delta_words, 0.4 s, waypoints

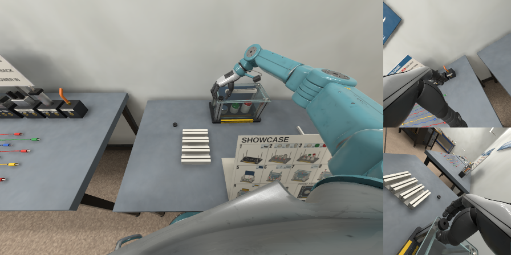R 154 425 534, 0 100 0, -100 0 -1, 36, tips 15 21 124, 23 72 125, 6 73 125. L -479 178 142, 0 100 0, 34 0 -94, 96, tips 15 12 123, 21 -106 124, 4 -106 125. Base. Head -20 52. Camera 1390, 0 79 62, 100 0 0

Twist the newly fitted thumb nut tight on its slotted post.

R right 1 away 1 cw 1 close 11t500506499i500497499m500496499 L right 0 tipaway 0 B500500500
